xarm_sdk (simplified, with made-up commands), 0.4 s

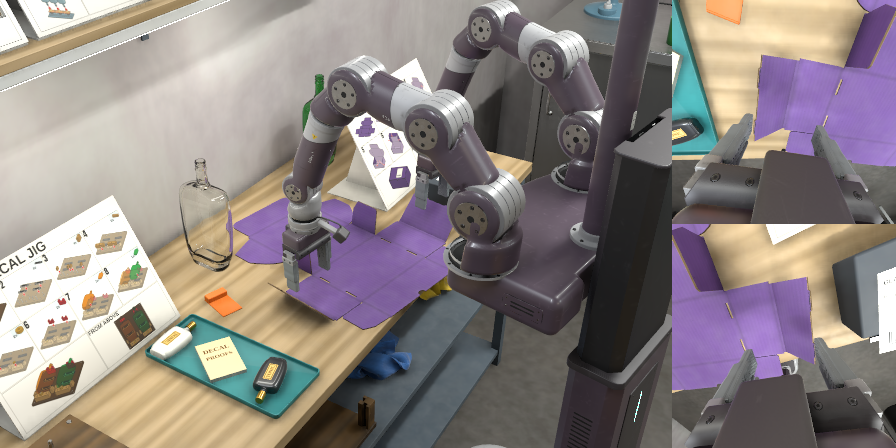R 450 -217 884, 1 5 -100, -1 -100 -5, 83. L 454 220 886, 0 -5 -100, -1 -100 5, 85. Base. Camera -523 1204 1882, 57 -63 -53, -74 -67 -1
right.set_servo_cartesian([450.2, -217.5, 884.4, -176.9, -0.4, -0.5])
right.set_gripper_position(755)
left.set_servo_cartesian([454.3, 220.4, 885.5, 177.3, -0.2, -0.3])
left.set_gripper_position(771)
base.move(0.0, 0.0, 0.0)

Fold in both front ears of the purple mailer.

right.set_servo_cartesian([373.8, -187.0, 864.1, -175.8, -0.2, -0.6])
right.set_gripper_position(511)
left.set_servo_cartesian([376.4, 190.1, 867.0, 176.7, 0.1, -0.3])
left.set_gripper_position(509)
base.move(-0.2, 0.0, 0.0)
